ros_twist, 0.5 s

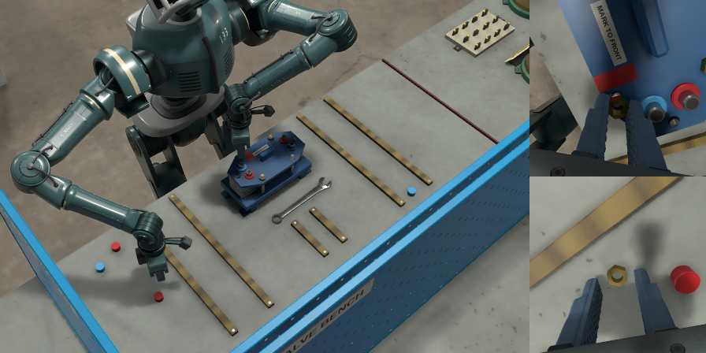R 369 -375 846, 0 0 -100, 92 -40 0, 31. L 264 -7 965, 0 0 -100, 83 -56 0, 17. Base. Camera 1197 -698 2364, -47 39 -80, 64 77 0

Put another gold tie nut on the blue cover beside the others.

right_twist: {linear: {x: 0.000, y: 0.000, z: 0.000}, angular: {x: 0.00, y: 0.00, z: 0.00}}
right_gripper: {position: 0.031}
left_twist: {linear: {x: 0.000, y: 0.000, z: -0.028}, angular: {x: 0.00, y: 0.00, z: -0.17}}
left_gripper: {position: 0.000}
cmd_vel: {linear: {x: 0.000, y: 0.000}, angular: {z: 0.000}}
